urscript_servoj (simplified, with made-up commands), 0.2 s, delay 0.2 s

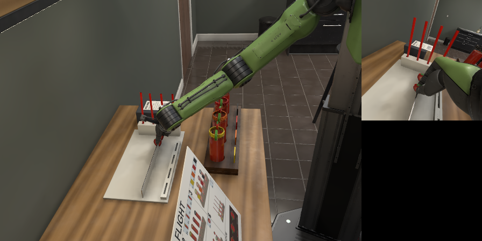R joints 17 42 51 -94 143, 331 -644 900, 7 -33 -94, -93 -35 5, 0, tips 15 37 126, 16 54 126, 7 43 74, -10 40 66. Torso joints 851. Base. Camera 1139 -11 1644, -70 -46 -55, -51 86 -6
servoj([0.2983, 0.7248, 0.8820, -1.6477, 2.4982])
rq_move(255)
set_thumb([0.015, 0.037, 0.126])
set_index([0.016, 0.054, 0.126])
set_middle([0.007, 0.043, 0.074])
set_ring([-0.010, 0.040, 0.066])
set_torso([0.851])
set_base([0.000, 0.000, 0.0000])

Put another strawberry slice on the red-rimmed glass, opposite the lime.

servoj([0.2788, 0.7468, 0.9699, -1.7282, 2.4835])
set_thumb([0.016, 0.043, 0.122])
set_index([0.017, 0.048, 0.124])
set_middle([0.007, 0.043, 0.069])
set_ring([-0.010, 0.040, 0.061])
set_base([0.000, 0.000, 0.0006])
